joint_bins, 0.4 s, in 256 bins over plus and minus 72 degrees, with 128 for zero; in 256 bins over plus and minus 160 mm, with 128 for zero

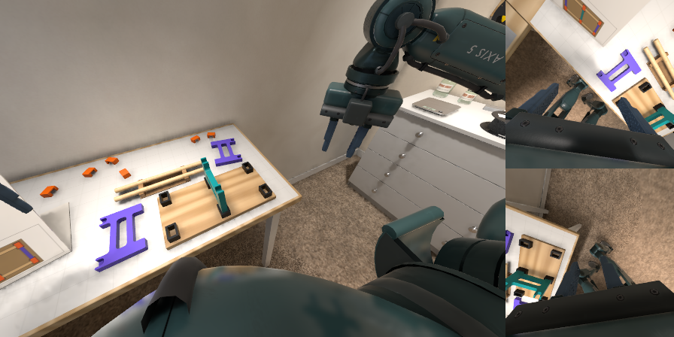R joints 123 74 -96 125 -67 106 99, 322 -300 223, 0 0 -100, -71 -71 0, 39. L joints 134 74 -107 125 -65 103 -82, 319 300 226, 0 0 -100, 71 -71 0, 110. Torso joints 313. Base. Head -20 44. Camera 107 -27 444, 68 -24 -70, -33 -94 0

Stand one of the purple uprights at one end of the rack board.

128 128 128 128 128 128 128 91 128 128 128 128 128 128 128 255 128 143 83 122 128 128
